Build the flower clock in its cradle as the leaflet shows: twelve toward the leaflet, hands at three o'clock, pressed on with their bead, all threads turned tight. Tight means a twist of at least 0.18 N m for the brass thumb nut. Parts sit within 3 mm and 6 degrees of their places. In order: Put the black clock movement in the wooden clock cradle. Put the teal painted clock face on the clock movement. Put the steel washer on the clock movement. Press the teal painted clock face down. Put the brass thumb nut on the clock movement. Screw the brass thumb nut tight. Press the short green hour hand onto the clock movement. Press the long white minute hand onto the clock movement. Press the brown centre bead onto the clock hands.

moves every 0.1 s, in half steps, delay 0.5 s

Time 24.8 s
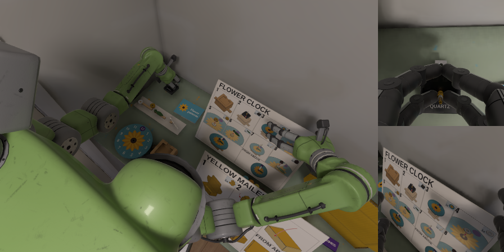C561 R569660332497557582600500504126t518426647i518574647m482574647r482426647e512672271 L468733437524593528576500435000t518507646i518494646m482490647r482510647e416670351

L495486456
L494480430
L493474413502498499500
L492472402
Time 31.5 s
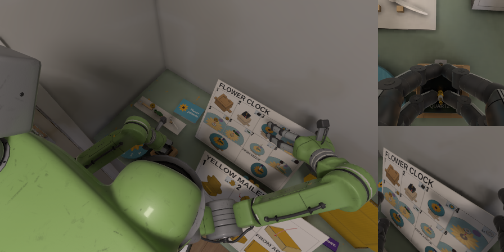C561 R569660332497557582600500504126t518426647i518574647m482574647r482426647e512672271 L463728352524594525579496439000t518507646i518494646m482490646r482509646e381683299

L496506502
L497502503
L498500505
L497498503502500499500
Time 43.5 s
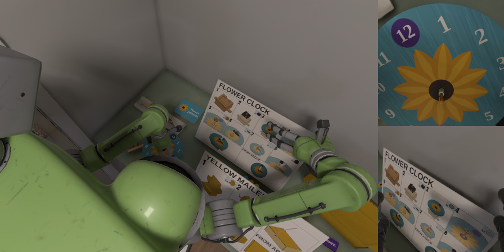C561 R569660332497557582600500504126t518426647i518574647m482574647r482426647e512672271 L462734349499600499539500408126t518588638i518412637m482412638r482589637e397680308

hold
L497504499t499490505i501519508m501518508r501478509
Lt500497502i500506503m500506503r500493504
Lt500501500i500499500m500499500r500501500
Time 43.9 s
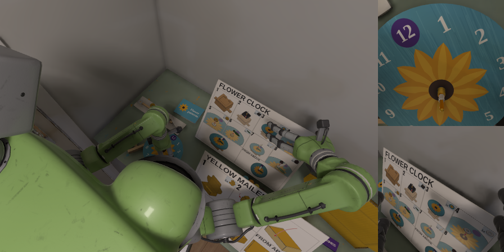C561 R569660332497557582600500504126t518426647i518574647m482574647r482426647e512672271 L462736349499600500539500408126t518588637i518412637m482412637r482589637e397680308

Lt500501499i500499499m500499499r500501499
Lt500501499i500499499m500499499r500501499
Lt500502498i500498499m500498499r500501499
Lt500505495i500494497m500494497r500507496
Lt500509492i500490494m500491494r500510493
Lt500507495i500493496m500493496r500507495
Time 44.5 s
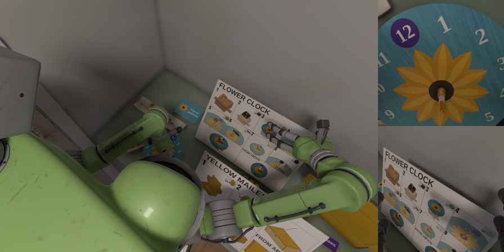C561 R569660332497557582600500504126t518426647i518574647m482574647r482426647e512672271 L462737349499600500539500408126t518590636i518410636m482410636r482591636e397680308

hold
Lm500499499
hold
hold
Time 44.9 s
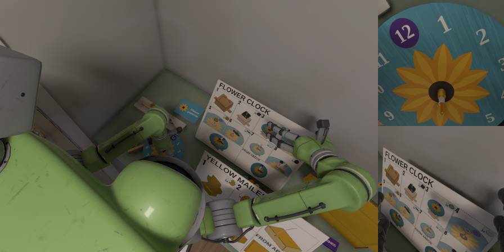C561 R569660332497557582600500504126t518426647i518574647m482574647r482426647e512672271 L462737349499600500539500408126t518596631i518403633m482404633r482597632e397680308

L497482499
L497464499
L497452499
L497450499e506488504
L497460499
L499472498
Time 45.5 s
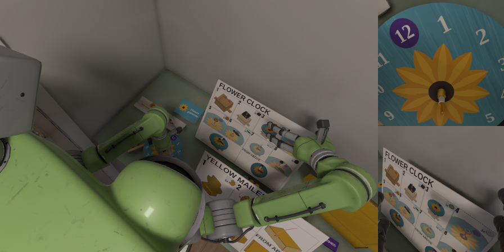C561 R569660332497557582600500504126t518426647i518574647m482574647r482426647e512672271 L462737349499600500538500408126t518599629i518400630m482401631r482599631e397680308

L499484498
L497494499
hold
hold
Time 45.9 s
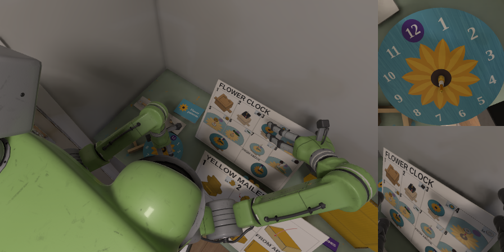C561 R569660331497557582600500504126t518426647i518574647m482574647r482426647e512672271 L461727348499600500539500408126t518599629i518400630m482401631r482599631e397677309

hold
Lt500496503i500504503m500502502r500497502
Lt500489509i500512508m500511508r500489508
Lt500481514i500520513m500520513r500481513
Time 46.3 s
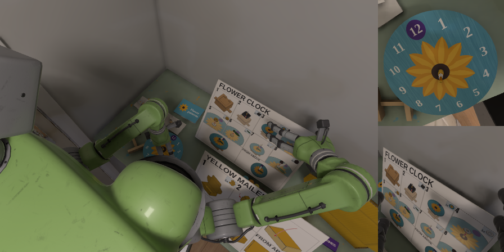C561 R569660332497557582600500504126t518426647i518574647m482574647r482426647e512672271 L462724348499600500539500408126t518599629i518400630m482401631r482599631e398676309

Lt500480514i500521513m500522513r500479513
Lt500486509i500515509r500484509
hold
hold
Lt500499500
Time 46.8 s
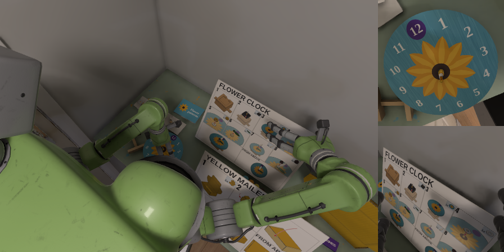C561 R569660332497557582600500504126t518426647i518574647m482574647r482426647e512672271 L462724348499600499539500408126t518588638i518411638m482411638r482590638e398676309

L497496499t500497500i500504500m500504501r500497500
L498484501t500492500i500509500m500510501r500491500
L498468505500504500500t500489500i500511500m500513500r500488500
L496462524500520500500t500490500i500511500m500511500r500489500
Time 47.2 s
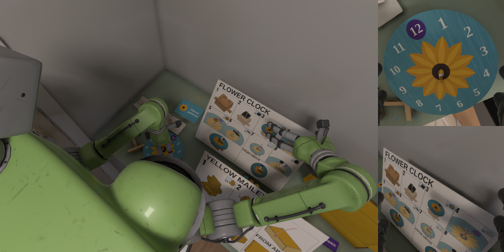C561 R569660332497557582600500504126t518426647i518574647m482574647r482426647e512672271 L462724348499600500539500408126t518574647i518425647m482425646r482574646e398676309

L494466545500538500500t500492499i500511499m500510499r500489499
L492478559498550501500t500494500i500510500m500511500r500489500
L491490561499556503500t500495500i500511500m500511500r500488500
L489500562500558500500t500494500i500512499m500512498r500488498
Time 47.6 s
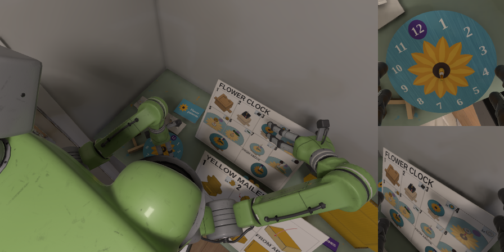C561 R569660332496557582600500504126t518426647i518574647m482574647r482426647e512672271 L462721349499600500538500407116t518566647i518434647m482435647r482565647e398675309

L488504560502558499500t500492500i500511496m500512494r500488494
L486506557501560497500t500492500i500512490m500513489r500487488
L486506555501560497500t500491498i500513485m500513486r500488486
L485508553501558497500t500491495i500511488m500511490r500489490
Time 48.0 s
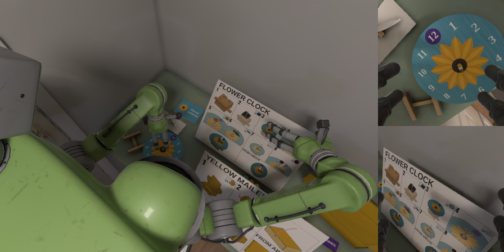C561 R569660332497557582600500504126t518426647i518574647m482574647r482426647e512672271 L460716360498600499504499400093t518557647i518448647m482449647r482551647e403674315

L486508551500558496500t500491491i500510494m500510495r500490496
L485508549498558496500t500491488i500508498m500504499r500497499
L485508549498560496500t500489489i500505500m500504500r500496500
L484510547498560496500t500490493i500503500
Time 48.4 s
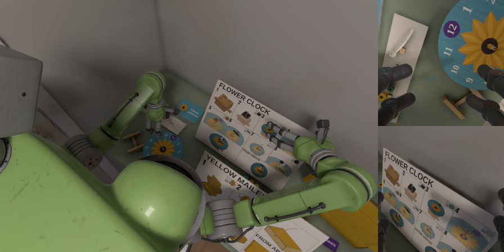C561 R569660332497557582600500504126t518426647i518574647m482574647r482426647e512672271 L458718373499600500461499408065t518546646i518465637m482466636r482533635e406676321

L483510545498558496500t500490497
L482510543497558497500t500501501i500505498m500505498r500495498
L482508541495558498500t500498500i500501500m500501500r500499500
L481508540494560496500t500498499i500503499m500503499r500497499
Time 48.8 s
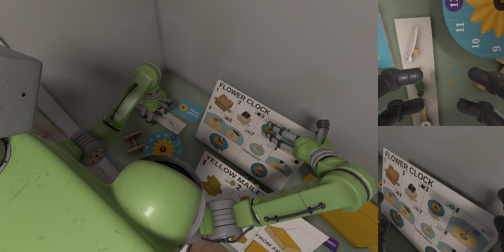C561 R569660332497557582600500504126t518426647i518574647m482574647r482426647e512672271 L456720384501600498426499433041t518533634i518475631m482475631r482526631e408678327

L482508537494560496500t500493496i500506497m500507497r500493497
L481508535495558498500t500498500i500498501m500499501r500501501
L481508535494558501500m500496501
L480508533492558502500m500495502r500505502
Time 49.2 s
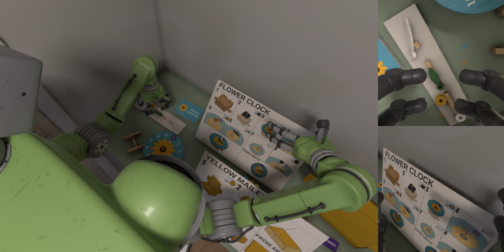C561 R569660332497557582600500504126t518426647i518574647m482574647r482426647e512672271 L453722392501600495406499465033t518527632i518478630m482478630r482522630e410678333

L482506533492558502500i500498500
L481506531493558503500
L480506529493558503500
L479506525494558505500
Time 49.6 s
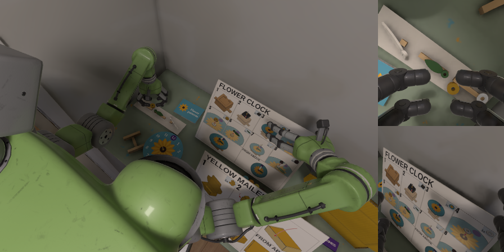C561 R569660332497557582600500504126t518426647i518574647m482574647r482426647e512672271 L449724402498599489401500513028t518523630i518479630m482479630r482521630e412676343

L478506523494558507500
L480506523494558507500
L479504521494558507500
L478504519495558509500
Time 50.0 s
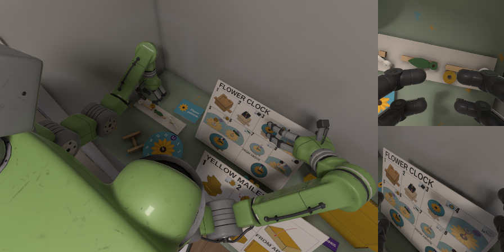C561 R569660332497557582600500504126t518426647i518574647m482574647r482426647e512672271 L445726408490598484415500553030t518523631i518477630m482477631r482523631e415673351

L477504517496558511500
L476506515497558512500
L475504514498558514500
L476504509500558515500
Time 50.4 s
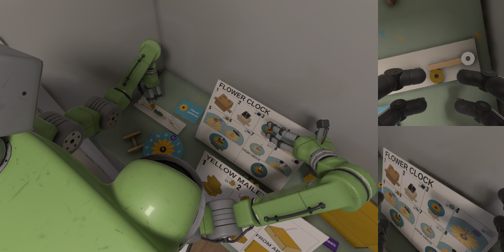C561 R569660332497557582600500504126t518426647i518574647m482574647r482426647e512672271 L440728414478597486445500584030t518523631i518477630m482477631r482523631e417671355

L475506507502558514500
L474506505502558514500
L473506504503556516500
L474506501505554515500
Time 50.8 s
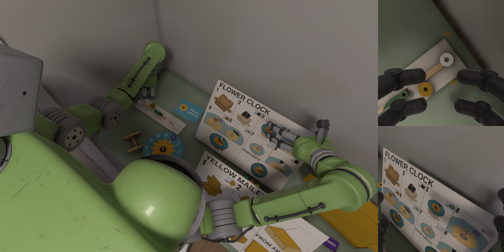C561 R569660332497557582600500504126t518426647i518574647m482574647r482426647e512672271 L435729418465594494485500599030t518523631i518477630m482477631r482523631e418672354

L475508498506550513500
L477508497507542510500
L479510497507534510500
L483512497506526508500
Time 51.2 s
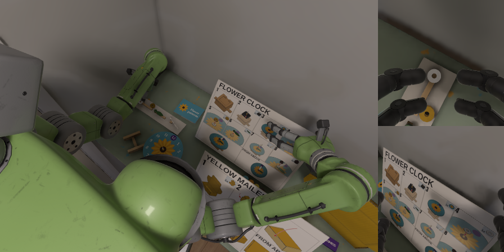C561 R569660332497557582600500504126t518426647i518574647m482574647r482426647e512672271 L430730420456589512527500596030t518523631i518477630m482477631r482523631e416679347

L489514496504518505500
L495508498
hold
hold
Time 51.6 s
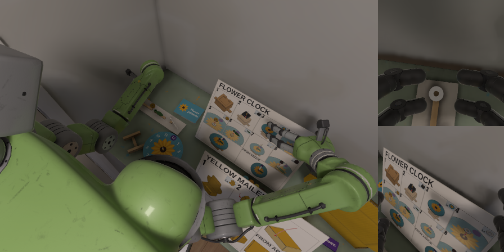C561 R569660332496557582600500504126t518426647i518574647m482574647r482426647e512672271 L426732420456585528553500585030t518523631i518477630m482477631r482523631e412684339

L497500499
L497502499
L497514499
L498526501
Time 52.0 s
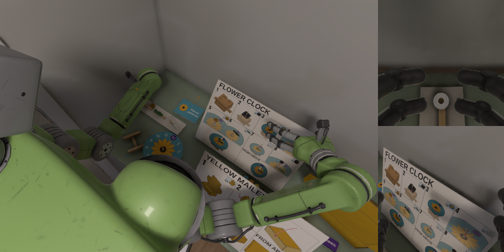C561 R569660332497557582600500504126t518426647i518574647m482574647r482426647e512672271 L424734420456583535562500578030t518523631i518477630m482477631r482523631e409688334

L497536499
L497536499
L497530499
L499522498
L499512498
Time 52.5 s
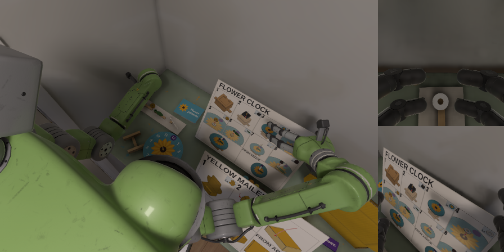C561 R569660332497557582600500504126t518426647i518574647m482574647r482426647e512672271 L424737420456583535562500578030t518523631i518477630m482477631r482523631e409688334

hold
hold
hold
Lt500494500i500505500m500506500r500494500
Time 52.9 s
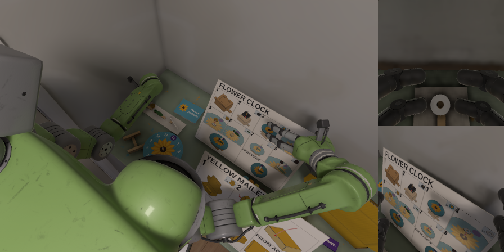C561 R569660332497557582600500504126t518426647i518574647m482574647r482426647e512672271 L424743420456583535562500578030t518523631i518477630m482477631r482523631e409688334

L497500499500498500500i500511500m500511500r500489500
Lt500495500m500507500r500493500
Lt500497500i500505500m500505500r500494500
Li500503500m500500499r500500499
Lt500498500
L497500499t500496500
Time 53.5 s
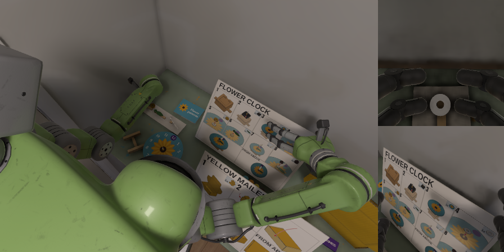C561 R569660332497557582600500504126t518426647i518574647m482574647r482426647e512672271 L424744420456583535562500578025t518520631i518479630m482480631r482520631e409688334

Lt500500499i500502499m500504498r500495498
Lt500499498i500504498m500507497r500492497
Lm500507497
hold
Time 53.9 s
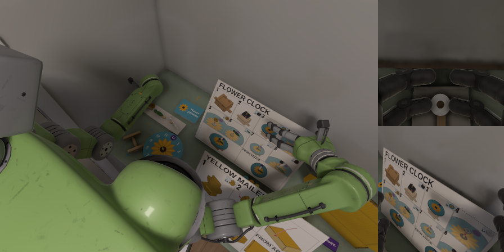C561 R569660332497557582600500504126t518426647i518574647m482574647r482426647e512672271 L424744420456583534561500579013t518516631i518487631m482483631r482517631e409688334

hold
L497498499
L497496499
L497494499
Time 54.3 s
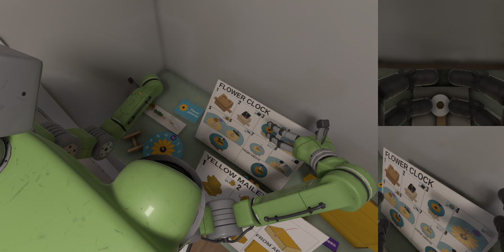C561 R569660332497557582600500504126t518426647i518574647m482574647r482426647e512672271 L424744420456583534561500579007t518514629i518491629m482484630r482516630e409688334

L497490499
L499482498
L499478498
L498476501
L497478499
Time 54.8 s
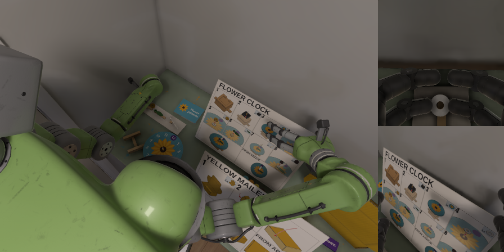C561 R569660332497557582600500504126t518426647i518574647m482574647r482426647e512672271 L424744420456583534561500579006t518514629i518492629m482483631r482516630e409688334

L497484499
hold
hold
hold
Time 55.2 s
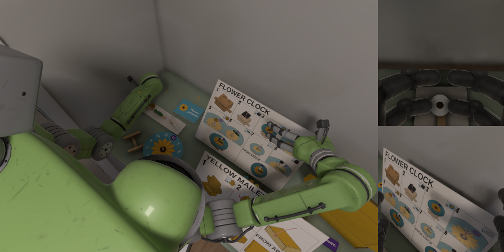C561 R569660332497557582600500504126t518426647i518574647m482574647r482426647e512672271 L424740420456583535561500579006t518514629i518492629m482483631r482515630e409688334

hold
L504494498499484498500
L509488496498468496500
L517484494497452495500
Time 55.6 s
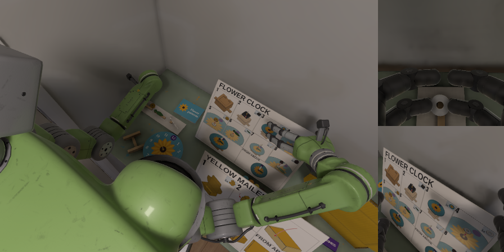C561 R569660332497557582600500504126t518426647i518574647m482574647r482426647e512672271 L424738420456583534561500579006t518514629i518492629m482483631r482515630e409687334

L524488489496438495500
L530488484497428493500
L531488477498426492500
L531486471498426492500
L532486465500426491500
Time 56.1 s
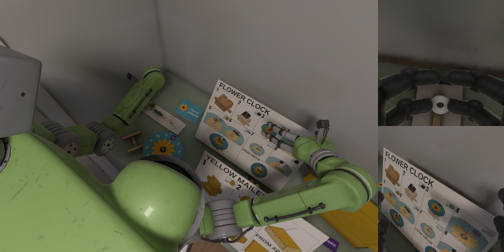C561 R569660332497557582600500504126t518426647i518574647m482574647r482426647e512672271 L426736419452584524544499590006t518514629i518492629m482484631r482515630e414684340

L533486461500424491500e512468532
L534484454500424491500e503480521
L535482451503426492500
L534482445504426494500
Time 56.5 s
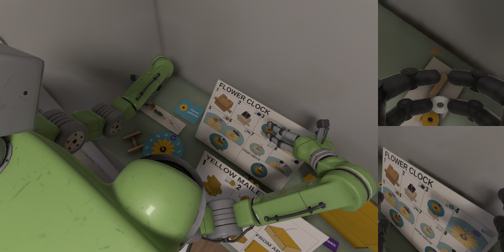C561 R569660332497557582600500504126t518426647i518574647m482574647r482426647e512672271 L433734414451587497492499600006t518514629i518492629m482484631r482515630e421673352

L533482437502424495500
L534476430500424496500
L534474421501424497500
L533474414499424498500
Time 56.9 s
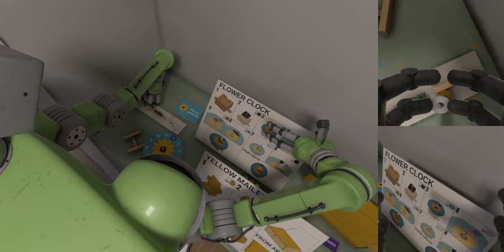C561 R569659332497557582600500504126t518426647i518574647m482574647r482426647e512672271 L440731406462590477447499585006t518514629i518492629m482484631r482515630e423669355

L533472408497424499500
L534470401497424499500
L531472395497428499500
L529474394495432498500
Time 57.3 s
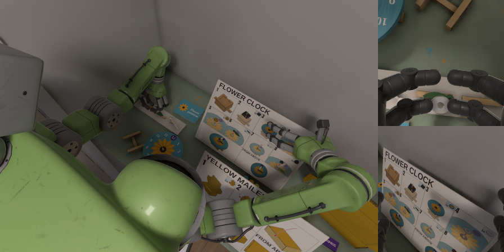C561 R569660332496557582600500504126t518426647i518574647m482574647r482426647e512672271 L450727390484592464408499539006t518514629i518492629m482484631r482515630e418666348

L528478393495436498500
Re500502500 L523486397494444496500e446492417
L516504409494454496500e450504430
Re503502501 L509522430494466496500e461520448
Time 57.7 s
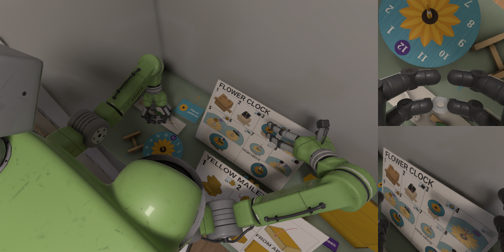C561 R569660332496557582600500504126t518426647i518574647m482574647r482426647e512672271 L458721370505592461401500486006t518514629i518492629m482484631r482515630e409665331

L506532460495482498500
L502530486
L499522498
hold
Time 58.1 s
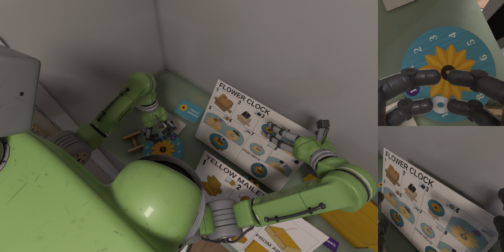C561 R569659331497557582600500504126t518426647i518574647m482574647r482426647e512672271 L464718349522591465415500447006t518514629i518492629m482484630r482515630e398665314

hold
hold
hold
hold
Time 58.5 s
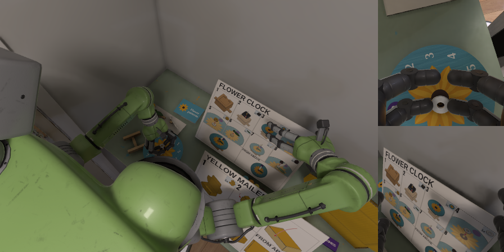C561 R569659332497557582600500504126t518426647i518574647m482574647r482426647e512672271 L465724344525590465420499441006t518514629i518492629m482484630r482515630e396668310

L497498499509500505500
L499500498519500509500
L500502496526500514500
L497504495530500517500
